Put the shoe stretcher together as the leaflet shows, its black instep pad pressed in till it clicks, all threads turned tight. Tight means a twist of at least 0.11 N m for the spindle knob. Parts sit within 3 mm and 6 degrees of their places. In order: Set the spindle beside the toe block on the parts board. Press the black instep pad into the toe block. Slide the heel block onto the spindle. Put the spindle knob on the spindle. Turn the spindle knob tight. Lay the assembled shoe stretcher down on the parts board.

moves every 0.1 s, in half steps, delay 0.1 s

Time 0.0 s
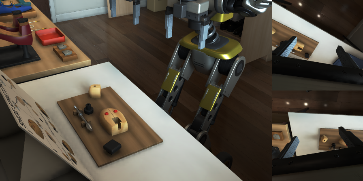C532 R488601537500600500572500431110e459557602 L535596470500600500572500431110e606552478

hold
B504500501
B515500502
B530500503
B543500505
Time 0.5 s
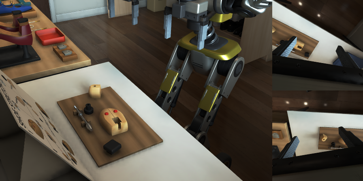C532 R484601532500600500572500431110e454557597 L532595466500600500572500431110e603552473

B552500507
B557501507
B557501507
B552500506
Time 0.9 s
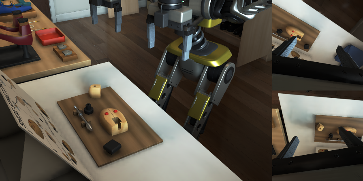C532 R469601512500600500574500432110e438557577 L518596447500600500574500433110e588552456

B543500505
B532500504
B518500503
hold
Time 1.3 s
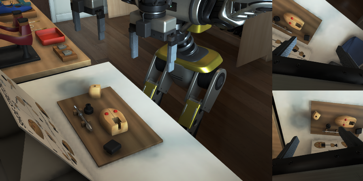C532 R459602500500600500575500433110e427557564 L509596435500600500575500434110e580552445

hold
hold
hold
hold
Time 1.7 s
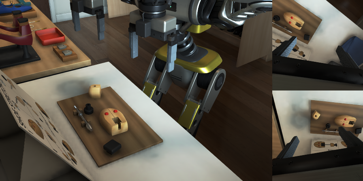C532 R460601500500600500575500433110e428557564 L509596436500600500575500434110e580552446

hold
R500504502500510500460 L491508504500494500460
R499510504500524500460 L476522512500484500460
R499518508500548500468 L451544524500468500460
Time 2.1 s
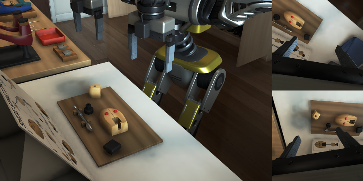C532 R459602501500600500569500427070e427557565 L507598437500600500578500438074e578552445

R500526510500570500500 L431562534500454500460
R498532512500580500500e498494514 L420572540500448500500e424504505
R498532512500584500500 L418574540500446500500e417506510
R500530512500584500500 L417574542500446502500e414512513
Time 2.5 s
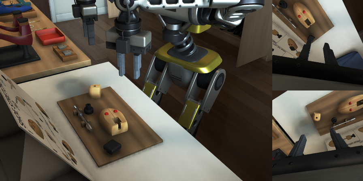C532 R459609503500600500517500401066e427556568 L490613445500600500596500472034e562553446

R500530512500584500500 L415574542500446502500
R500532514500584500500 L416574540500444500500
R498532514500586500500 L418574540500444500500
R498532512500586500500e500494510 L418574540500446502500
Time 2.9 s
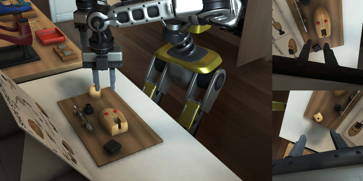C532 R459616506500600500454500411066e426556570 L471630454501600500599499513034e542559451

R500530512500584500500e503490509 L418572540500446502500
R500530512500584500500e501494508 L429562536500452502500
R500532512500584500500e501494508 L444548527498464502500
R500530512500582500500e501496506 L467528512498480502500
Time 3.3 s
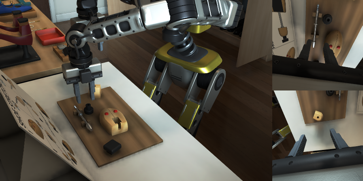C532 R459623509500600500410500457066e427554572 L456643462500600500588500547034e525568459

R500528512500578500500 L487510504500492502500
R501522508500558500500
R499512504500534500500
R500504502500514500500
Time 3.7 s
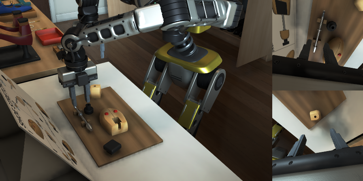C532 R459628511500600500400500500066e426554573 L454645462500600500586500550034e524570460

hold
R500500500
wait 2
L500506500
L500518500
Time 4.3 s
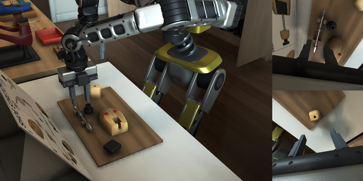C532 R459628511500600500400500501066e426554573 L454645462500600500587501550034e524570460

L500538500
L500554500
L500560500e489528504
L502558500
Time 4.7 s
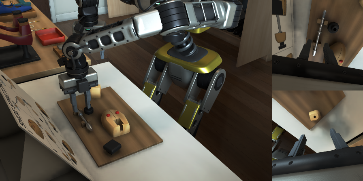C532 R459628511500600500400500501066e426554573 L454654462500600500587500550034e522576461

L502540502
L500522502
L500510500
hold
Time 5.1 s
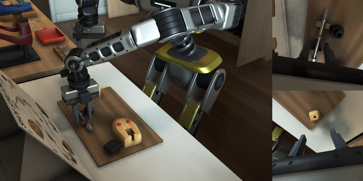C532 R459628511500600500400500501066e426554573 L455662463500600500587500550034e521579461

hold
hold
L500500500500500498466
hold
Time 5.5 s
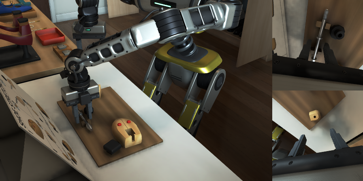C532 R459628511500600500400500501066e426554573 L455662462500600500587500550019e521579461

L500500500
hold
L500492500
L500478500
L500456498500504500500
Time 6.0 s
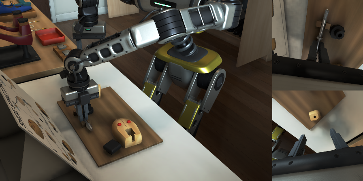C532 R459628511500600500400500501066e426554573 L455661463501600500587500550007e521578461

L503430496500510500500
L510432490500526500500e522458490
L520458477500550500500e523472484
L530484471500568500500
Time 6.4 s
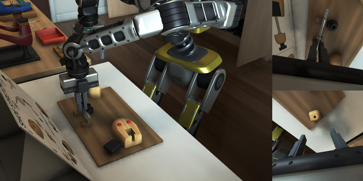C532 R459628511500600500400500501066e426554573 L456648461500600500593500536007e526571458

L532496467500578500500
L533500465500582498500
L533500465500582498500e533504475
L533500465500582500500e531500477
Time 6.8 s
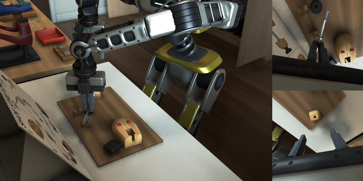C532 R459628511500600500400500501066e426554573 L463647454500600500599500485007e532571453

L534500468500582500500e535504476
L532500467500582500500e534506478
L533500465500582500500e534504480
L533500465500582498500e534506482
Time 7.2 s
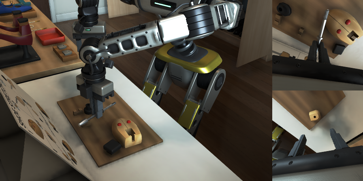C532 R459628511500600500400500501066e426554573 L471647446500600500565500424007e541572447

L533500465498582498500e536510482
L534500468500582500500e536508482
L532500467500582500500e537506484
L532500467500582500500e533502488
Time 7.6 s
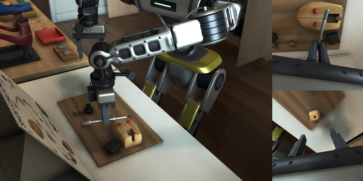C532 R459628511500600500400500501066e426554573 L478647438500600500508500400007e549574443

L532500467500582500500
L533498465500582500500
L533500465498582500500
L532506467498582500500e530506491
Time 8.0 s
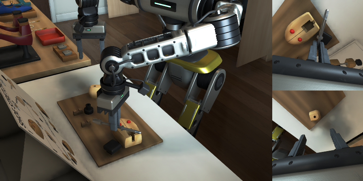C532 R459628511500600500400500501066e426554573 L486647431499600500448499415007e557576440

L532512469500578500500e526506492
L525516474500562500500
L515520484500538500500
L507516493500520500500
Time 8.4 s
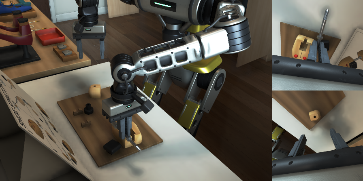C532 R459628511500600500400500501066e426554573 L491649425499600500414499449007e561577439

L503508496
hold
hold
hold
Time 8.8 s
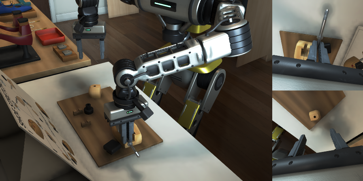C532 R459628511500600500400500501066e426554573 L492652424499600500410499456007e561579439

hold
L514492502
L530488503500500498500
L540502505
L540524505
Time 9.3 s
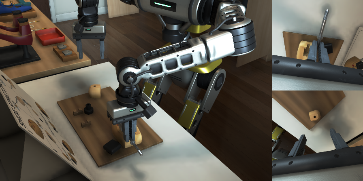C532 R459628511500600500400500501066e426554573 L496650424500600500410499456007e566578438

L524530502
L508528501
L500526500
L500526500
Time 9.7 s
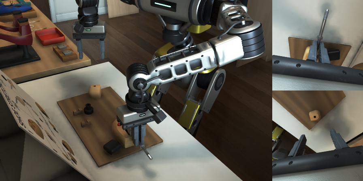C532 R459628511500600500400500501066e426554573 L501656425500600500410500456007e569581437

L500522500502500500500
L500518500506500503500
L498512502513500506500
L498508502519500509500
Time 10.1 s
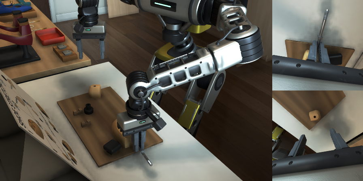C532 R459628511500600500400500501066e426554573 L501661425499600503410500457007e569584437

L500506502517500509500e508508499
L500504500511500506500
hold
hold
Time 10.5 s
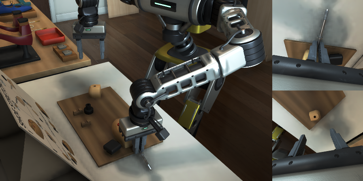C532 R459628511500600500400500501066e426555573 L501662425493599514410500457007e570586437

hold
L500500502500500500519
hold
hold
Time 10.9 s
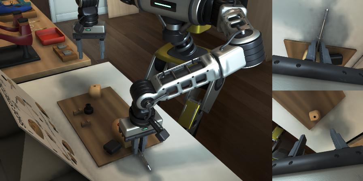C532 R459628511500600500400500501066e426554573 L500662425493599514410500457026e570586437

hold
L502490498
L502474500
L496452499500504500500
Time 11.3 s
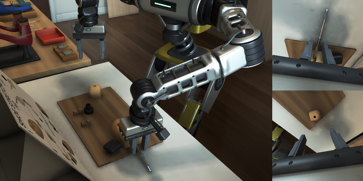C532 R459628511500600500400500501066e426554573 L501660425493599514410500457026e571584437

L492432501498512500500
L481438503494532501500
L467466504489558504500e465480504
L455488504487578504530
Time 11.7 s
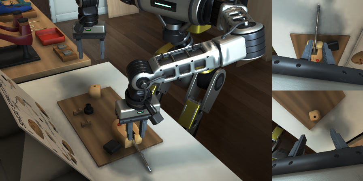C532 R459628511500600500400500501066e426554573 L496648426495599511402497481026e568579438

L451498503486586501500
L451500503487586502500
L452500506488586500500e447498513
L460498505490572498500
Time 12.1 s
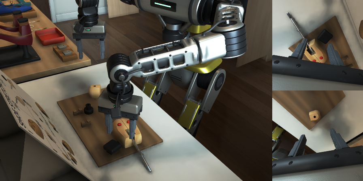C532 R459628511500600500400500501066e426554573 L487648426498600504407497538056e559580439

L471498501492548499500
L486500500496526499500
hold
L500500500500502500500
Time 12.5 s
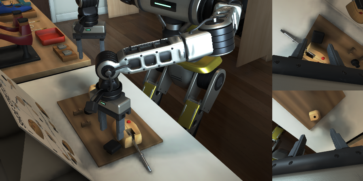C532 R459628511500600500400500501066e426554573 L482647427500600500424500565056e551580441

hold
hold
L500510500
L500524500
L498546500500500502500
